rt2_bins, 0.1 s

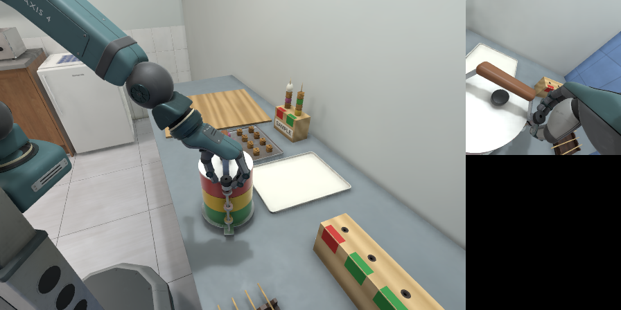R 54 -553 1038, 2 -1 -100, -7 -100 1, 29, tips 15 25 124, 24 69 125, 7 69 125. Base. Camera -328 -638 1382, 80 14 -58, 15 -99 -2

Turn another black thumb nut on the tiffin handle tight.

0 129 128 128 126 146 152 178 128 128 128 128 128 128 128 128 128 128 128 128
